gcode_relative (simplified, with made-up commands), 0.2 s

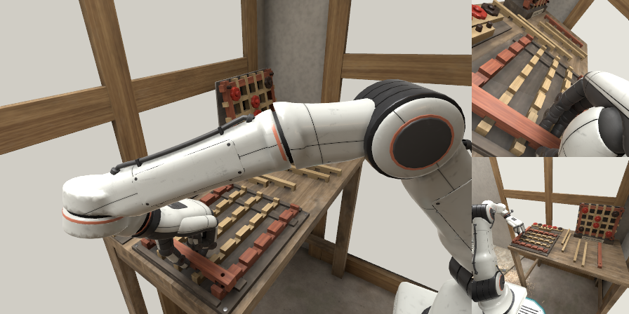R 601 164 61, -2 -10 -100, -11 -99 10, 20, tips 20 45 176, 33 86 178, 8 87 178, -15 61 79, -31 60 72. Base. Camera 250 480 524, 50 -75 -44, -84 -53 -6

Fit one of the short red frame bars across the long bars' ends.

G91 G1 X0.4 Y-0.1 Z-1.2 A0.0 B0.0 C0.0 S4.9
M100 (thumb) 1.0 -0.1 0.0
M100 (middle) 0.5 -1.0 -1.6
